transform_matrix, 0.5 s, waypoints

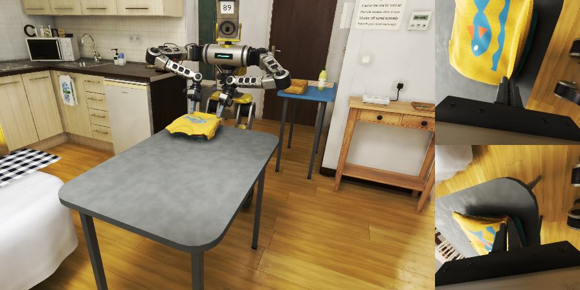R 335 -103 70, 48 7 -88, -88 5 -47, 5. L 340 71 70, 47 -19 -86, -88 -2 -47, 3. Base. Camera 1694 619 545, -84 -34 -41, -39 92 2
right matrix: -0.012 -0.880 0.475 0.335 -0.996 0.052 0.072 -0.103 -0.088 -0.472 -0.877 0.070; gripper: 0.005
left matrix: -0.073 -0.882 0.465 0.340 -0.981 -0.020 -0.192 0.071 0.179 -0.471 -0.864 0.070; gripper: 0.003
base: 0.000 0.000 0.000

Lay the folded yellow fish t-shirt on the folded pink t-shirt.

right matrix: -0.005 -0.885 0.466 0.332 -0.996 0.045 0.074 -0.102 -0.086 -0.464 -0.882 0.075; gripper: 0.026
left matrix: -0.076 -0.890 0.450 0.338 -0.980 -0.018 -0.200 0.072 0.187 -0.456 -0.870 0.075; gripper: 0.026
